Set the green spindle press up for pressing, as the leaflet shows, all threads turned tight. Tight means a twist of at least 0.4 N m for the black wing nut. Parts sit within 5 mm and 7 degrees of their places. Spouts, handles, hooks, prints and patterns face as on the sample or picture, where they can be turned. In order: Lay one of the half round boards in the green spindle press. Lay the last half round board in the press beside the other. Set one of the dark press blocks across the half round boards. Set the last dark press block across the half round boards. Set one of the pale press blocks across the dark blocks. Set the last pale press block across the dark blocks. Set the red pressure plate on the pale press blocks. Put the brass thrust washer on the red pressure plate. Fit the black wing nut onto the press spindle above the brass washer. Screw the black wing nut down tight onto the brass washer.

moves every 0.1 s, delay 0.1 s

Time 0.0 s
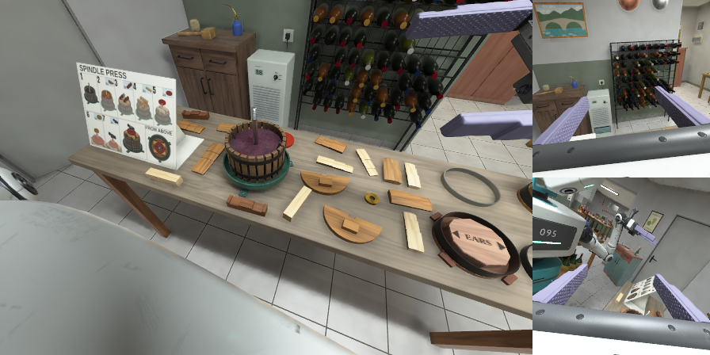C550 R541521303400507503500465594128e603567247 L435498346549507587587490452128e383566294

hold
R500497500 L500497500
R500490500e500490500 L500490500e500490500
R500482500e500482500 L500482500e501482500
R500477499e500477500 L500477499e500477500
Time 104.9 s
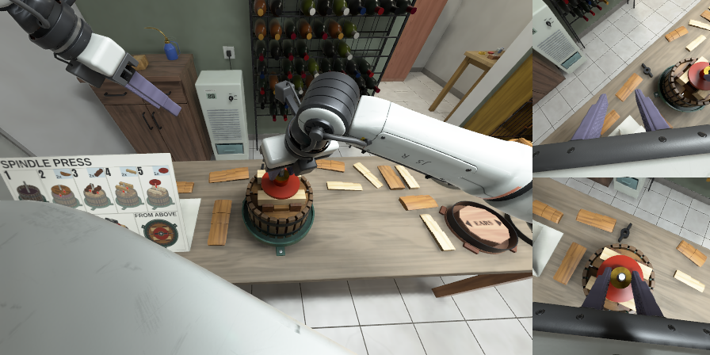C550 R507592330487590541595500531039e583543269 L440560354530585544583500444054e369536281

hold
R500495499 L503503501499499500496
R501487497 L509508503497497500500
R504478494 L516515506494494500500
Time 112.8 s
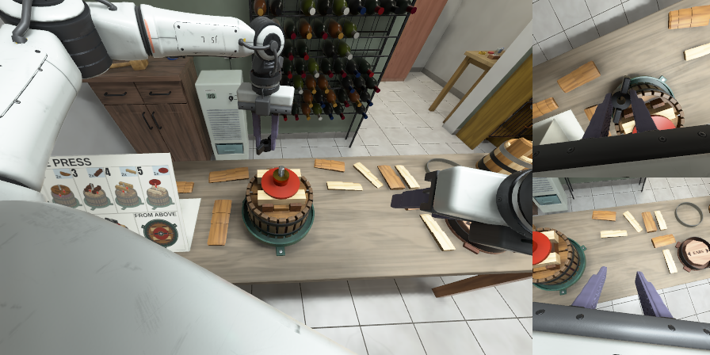C550 R565575294516585551595500470056e621538230 L499592358500600501597500477033e430518327

L509467472499517500500
L511475466500518500500
L512483463500518500500
L512494461499516501500
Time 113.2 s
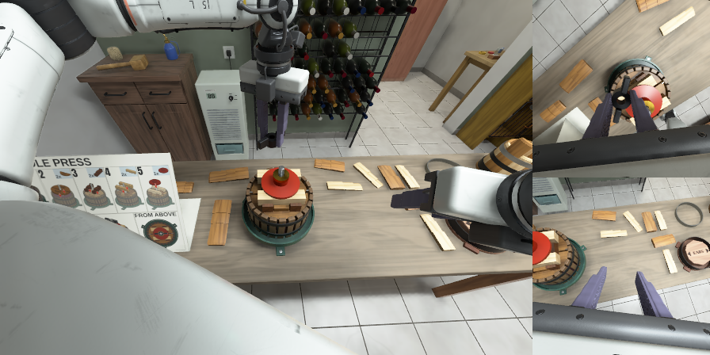C550 R565575294516585551595500470056e621538230 L503579344501600501588500452033e430511325

L512501462499515501500
L510504470500511500500
L507504480500507499500
L503503490
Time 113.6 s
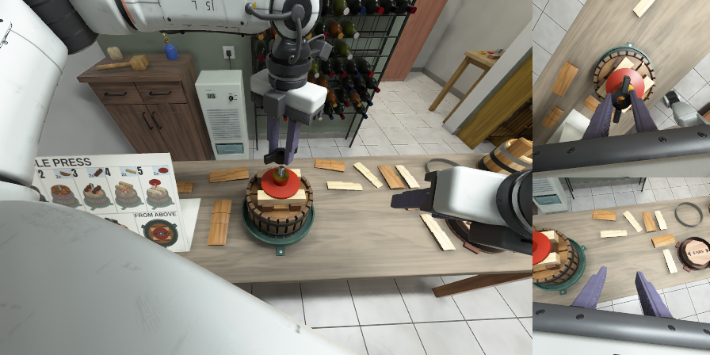C550 R565575294516585551595500470056e621538230 L507579330500600501576501436033e432510325

L501501497499501500500
hold
hold
L499501501
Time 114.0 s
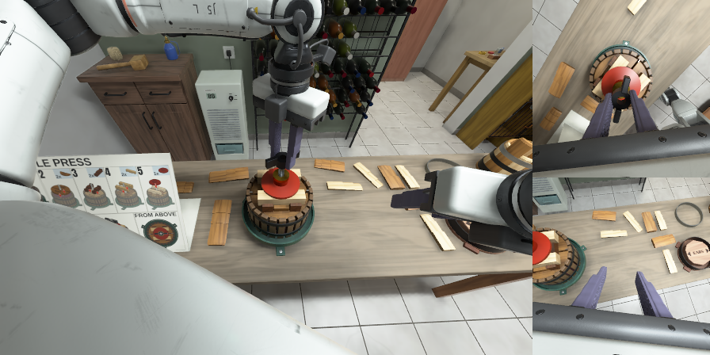C550 R565575294516585551595500470056e621538230 L508580328500600500575500434033e433510325

L499504501
L500506500
L500507500
L500508500e501500500
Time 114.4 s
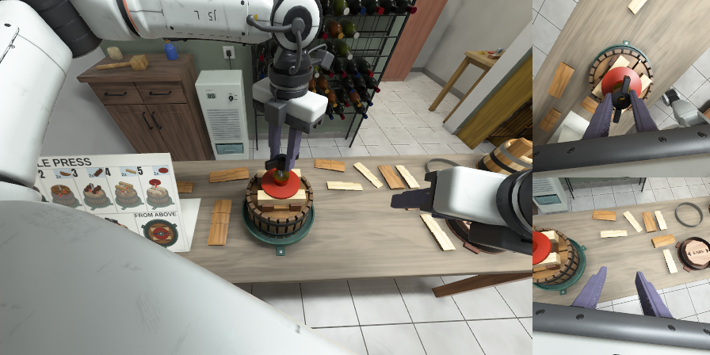C550 R565574294516585551595500470056e621538230 L508582328500600500575500434033e432511325

L500510500
L500509500
L500507500
L500503500
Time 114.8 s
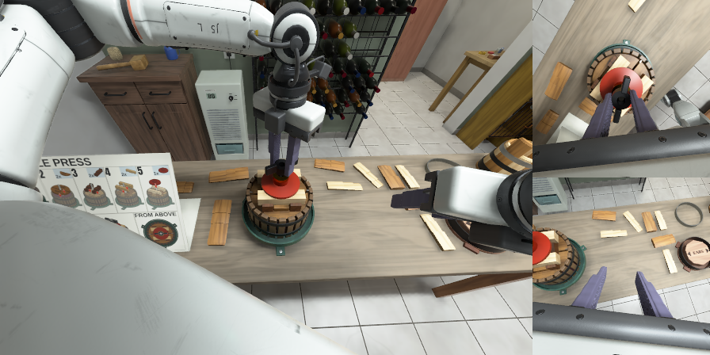C550 R565574294516585551595500470056e621538230 L508586328500600500575500434033e433512325

hold
hold
L500502501500507500500
L500501501500518500500
L500501501500534500500
